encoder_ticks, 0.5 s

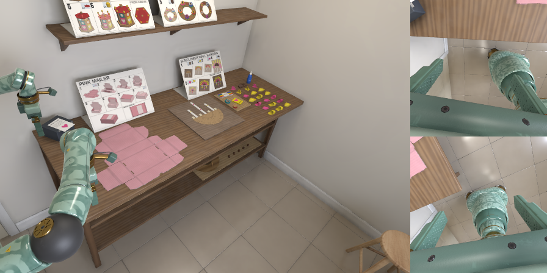R joints 121 11 -98 89 -101 106 -137, 454 5 1094, 0 0 -100, 0 -100 0, 110. L joints 64 86 -31 120 161 -148 95, 351 425 1093, 0 0 -100, 0 -100 0, 110. Torso joints 307. Base. Camera 419 -608 1819, 48 61 -64, 84 -53 13
3429,2168,937,3064,901,3251,492,110,2774,3026,1699,3411,3877,368,3126,110,307,0,0,2048

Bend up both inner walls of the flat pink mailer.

3429,2169,937,3064,901,3251,491,110,2775,3024,1698,3412,3879,365,3130,110,307,54,-83,2163
